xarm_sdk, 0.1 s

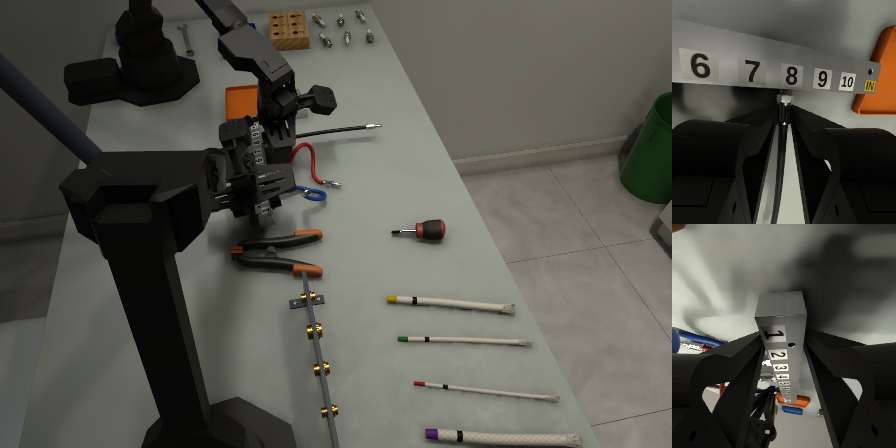R 213 -41 21, 22 38 -90, -97 13 -18, 30. L 273 122 28, -4 34 -94, 5 94 33, 10. Camera 151 -651 672, 20 62 -76, 95 -32 0
right.set_servo_cartesian([212.9, -41.2, 21.5, -168.8, 23.7, -93.2])
right.set_gripper_position(385)
left.set_servo_cartesian([272.7, 122.4, 27.5, 160.5, -3.2, 177.8])
left.set_gripper_position(128)

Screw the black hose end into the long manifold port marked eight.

right.set_servo_cartesian([213.1, -41.1, 21.5, -168.8, 23.7, -93.3])
right.set_gripper_position(331)
left.set_servo_cartesian([272.8, 122.5, 27.6, 164.0, -3.4, 176.7])
left.set_gripper_position(76)
